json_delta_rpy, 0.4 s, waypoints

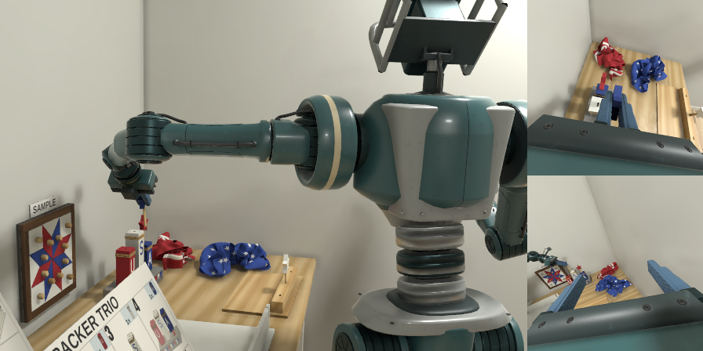R 573 -163 366, 61 79 -7, 78 -62 -10, 110. L 539 534 258, 67 -30 -68, -39 -92 1, 12. Base. Camera -960 571 582, 96 -23 -17, -23 -97 3

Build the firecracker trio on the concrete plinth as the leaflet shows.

{"right": {"position": {"x": 0.1, "y": -0.2, "z": -0.1}}, "left": {"position": {"x": 0.1, "y": 3.2, "z": -4.5}, "rotation": {"roll": 0.1, "pitch": -0.3, "yaw": 0.1}, "grip": 0.06}}
